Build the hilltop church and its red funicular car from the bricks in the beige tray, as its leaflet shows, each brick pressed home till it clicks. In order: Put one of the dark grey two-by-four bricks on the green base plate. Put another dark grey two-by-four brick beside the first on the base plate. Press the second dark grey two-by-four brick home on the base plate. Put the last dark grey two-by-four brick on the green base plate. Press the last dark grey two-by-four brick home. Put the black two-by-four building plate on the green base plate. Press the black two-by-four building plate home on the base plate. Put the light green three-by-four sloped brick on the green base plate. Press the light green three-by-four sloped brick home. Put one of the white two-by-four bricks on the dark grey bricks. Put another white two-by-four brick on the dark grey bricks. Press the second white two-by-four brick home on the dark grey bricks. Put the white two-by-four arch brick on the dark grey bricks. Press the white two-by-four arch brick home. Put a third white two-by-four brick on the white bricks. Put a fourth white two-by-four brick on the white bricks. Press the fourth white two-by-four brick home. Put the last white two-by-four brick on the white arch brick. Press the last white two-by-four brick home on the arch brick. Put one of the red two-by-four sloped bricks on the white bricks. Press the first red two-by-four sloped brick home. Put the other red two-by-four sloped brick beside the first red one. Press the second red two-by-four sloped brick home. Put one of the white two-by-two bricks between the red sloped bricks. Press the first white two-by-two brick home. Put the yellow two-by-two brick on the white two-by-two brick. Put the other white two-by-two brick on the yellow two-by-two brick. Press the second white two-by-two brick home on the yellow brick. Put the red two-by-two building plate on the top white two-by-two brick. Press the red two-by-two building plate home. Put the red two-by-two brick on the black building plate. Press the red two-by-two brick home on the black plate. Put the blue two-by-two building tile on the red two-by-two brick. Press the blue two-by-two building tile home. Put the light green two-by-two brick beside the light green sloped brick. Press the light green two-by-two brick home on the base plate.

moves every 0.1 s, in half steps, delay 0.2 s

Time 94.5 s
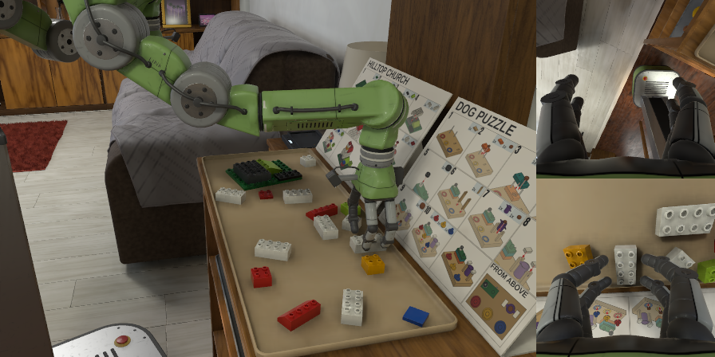C524 R547623457500600500483500599045t518469647i518530646m482530647r482470646e470554458 L416584610500600500556500417126t518574647i518426647m482426647r482574647e374545550

R498502500500500500500
hold
R498498500
hold
hold
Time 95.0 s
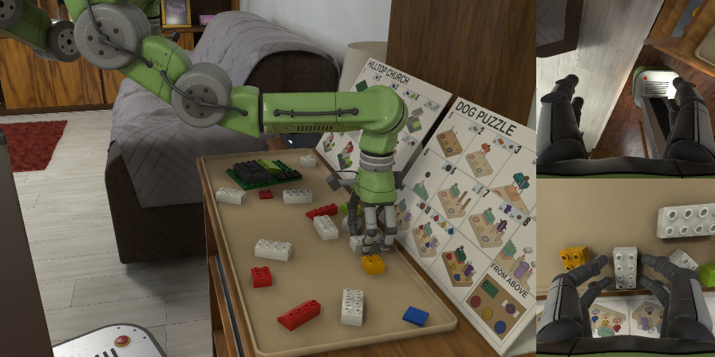C524 R547625457500600500483500599045t518469647i518530646m482530647r482470646e470554458 L416584610500600500556500417126t518574647i518426647m482426647r482574647e374545550

hold
hold
R496498502
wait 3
Rt500506500i500495500m500494500r500505500
Rt500511500i500489500m500489500r500511500
Rt500503499i500496499m500496499r500504499
Rt500511496i500484495m500484495r500516495
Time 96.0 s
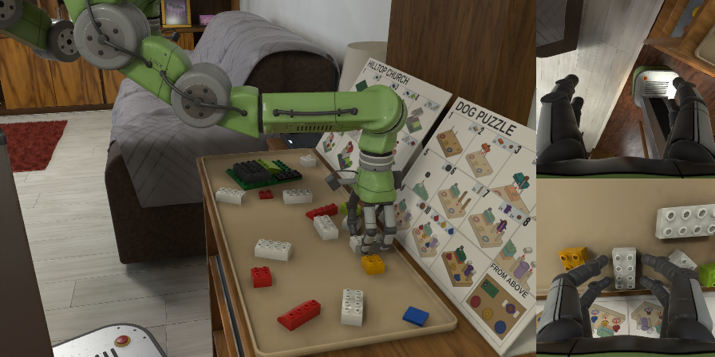C524 R546625457500600500483500599039t518473647i518528647m482527647r482472646e470554459 L416584610500600500556500417126t518574647i518426647m482426647r482574647e374545550

Rt500505500i500496500m500499500r500500501
Rt500501500i500498500m500498500r500502500
Rt500510497i500484495m500483495r500517495
Rt500520491i500470486m500469486r500531486
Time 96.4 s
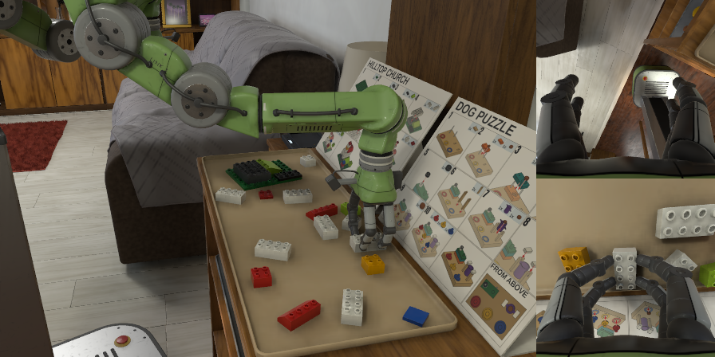C524 R546625457500600500483500599028t518478646i518522646m482522646r482477646e470554459 L416584610500600500556500417126t518574647i518426647m482426647r482574647e374545550

Rt500524489i500466482m500465482r500535482
Rt500523490i500467484m500467483r500534483
Rm500467483
hold
Ri500467484
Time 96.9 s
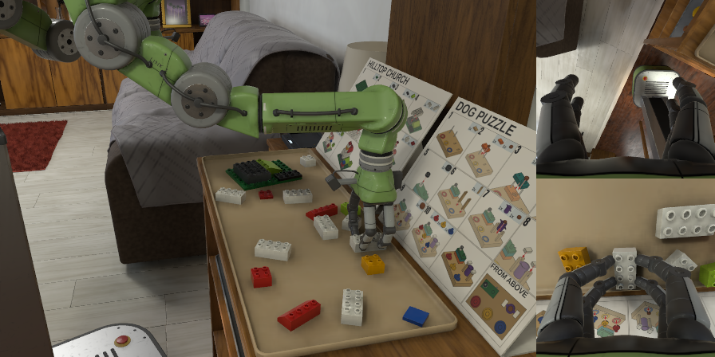C524 R546625457500600500483500599025t518479645i518520645m482520646r482479646e470554459 L416584610500600500556500417126t518574647i518426647m482426647r482574647e374545550

R496490502500498500500
R492478506500496500500
R482464520500488500500
R464454544500472500500
R447458571500456500500
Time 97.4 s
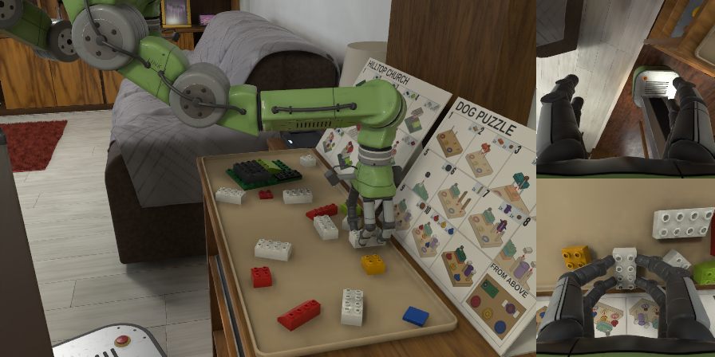C524 R545620459500600500479500598025t518479646i518520645m482520646r482479646e468554459 L416584610500600500556500417126t518574647i518426647m482426647r482574647e374545550

R429478593500444500500
R421494603500438500500
R419498605500436502500
R419500607500434502500
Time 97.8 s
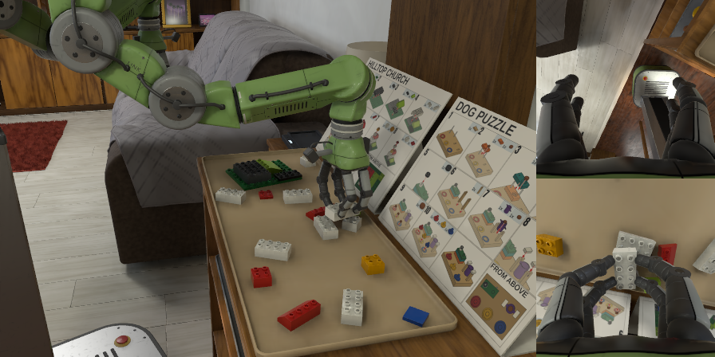C524 R531615478501600500443501582025t518479646i518520645m482520646r482479646e455558465 L416584610500600500556500417126t518574647i518426647m482426647r482574647e374545550

R419502607500434502500
R419502605500434502500
R419500605502434502500
R417498607502434502500
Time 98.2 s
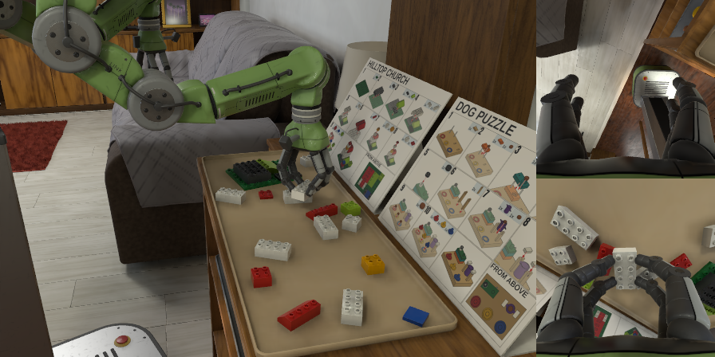C524 R514615501501600499411501545025t518479646i518520645m482520646r482479646e444559469 L416584610500600500556500417126t518574647i518426647m482426647r482574647e374545550

R417500605502434502500
R419500605502436502500e484490522 Le500502500
R419500605502436502500
R427500597502440500500
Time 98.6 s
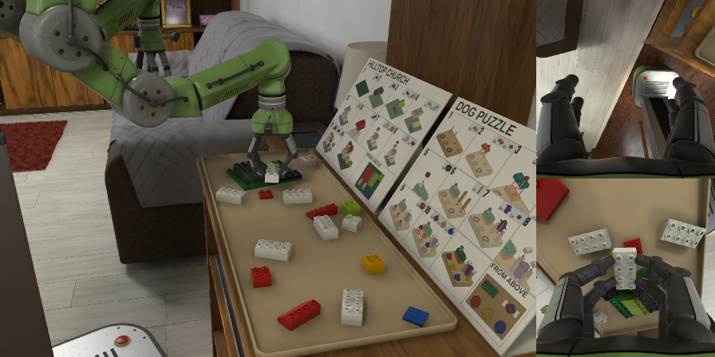C524 R497615525501600499400501497025t518479646i518520645m482520646r482479646e439558474 L416584610500600500556500417126t518574647i518426647m482426647r482574647e374545550

R439502579502450500500
R457502554502464502500
R476506528502480502500
R490508510
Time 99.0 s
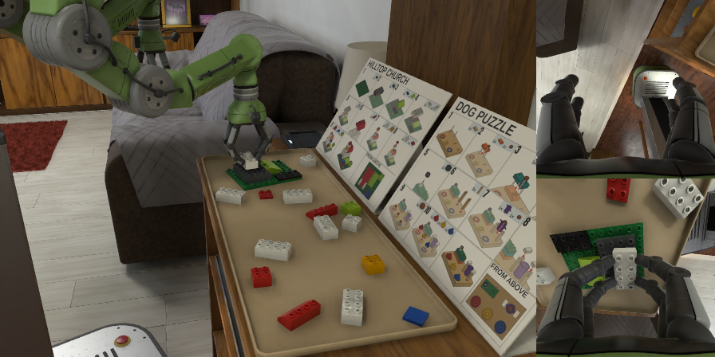C524 R484615542501600499408501461025t518479646i518520645m482520646r482479646e438557480 L416584611500600500556500417126t518574647i518426647m482426647r482574647e374545550

R496504502502498500500
hold
hold
hold
